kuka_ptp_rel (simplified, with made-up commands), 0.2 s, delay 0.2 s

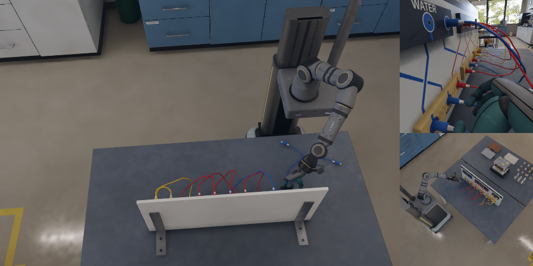R joints -30 53 -51 94 -36 12 152, 634 -178 108, 73 -7 -68, -9 -100 0, 16, tips 14 20 90, 14 59 91, 5 37 64. Torso joints 572. Base. Camera 1235 -551 1574, -54 0 -84, 6 100 -3

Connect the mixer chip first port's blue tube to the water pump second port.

PTP_REL {A1 -2.64, A2 -1.44, A3 -1.39, A4 2.32, A5 -0.20, A6 0.30, A7 0.36}
